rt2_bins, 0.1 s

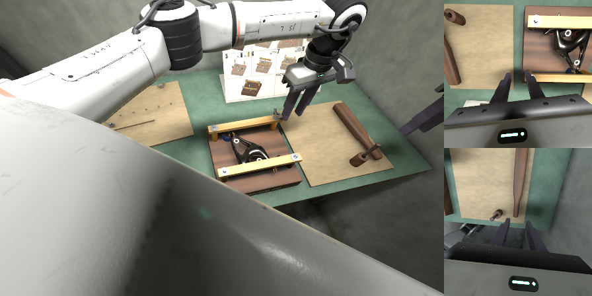R 630 -298 163, 0 0 -100, 61 -79 0, 44. L 558 11 132, 0 0 -100, -76 65 0, 40. Base. Head 28 59. Camera 130 31 540, 46 24 -86, 46 -89 0

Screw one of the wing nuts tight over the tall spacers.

0 128 128 128 128 128 128 167 125 135 127 128 127 143 175 128 128 128 128 128
